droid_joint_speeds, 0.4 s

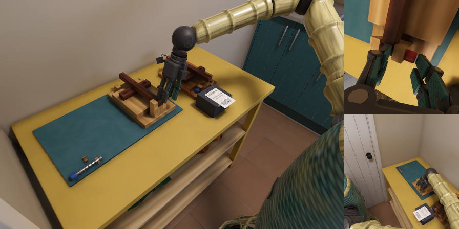R joints 122 51 56 116 114 59 62, 670 -160 116, 5 31 -95, -13 -94 -31, 48. Torso joints 531. Base. Camera 278 367 670, 40 -58 -71, -80 -60 4

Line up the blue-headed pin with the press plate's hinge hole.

[0.03, 0.00, 0.02, 0.00, 0.03, 0.03, 0.00, 0.57, 0.000, 0.000, 0.000, 0.000]
